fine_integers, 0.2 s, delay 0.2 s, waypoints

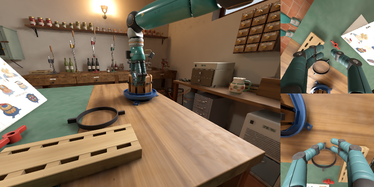R 612 -235 153, 0 -1 -100, -100 -1 0, 17, tips 0 -18 145, 12 17 146, -12 16 146. L 528 210 263, -2 6 -100, 86 51 2, 18, tips 0 18 146, 12 -17 147, -12 -17 146. Base. Head -27 17. Camera 192 -42 243, 85 -43 -30, -45 -89 0
61152,-23507,15266,22283,-22001,104,1737,0,-1778,14546,1152,1690,14647,-1151,1648,14617,52805,21009,26301,-15393,-26874,-693,1773,0,1794,14552,1151,-1704,14669,-1151,-1674,14634,0,0,0,-4628,3004

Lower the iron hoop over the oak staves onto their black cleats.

61168,-23513,15246,22187,-22187,75,1710,0,-1720,14532,1151,1624,14642,-1152,1634,14612,52818,20915,26247,-15299,-26953,-654,1651,0,1783,14465,1152,-1693,14674,-1152,-1685,14629,859,2351,-1255,-4625,3004
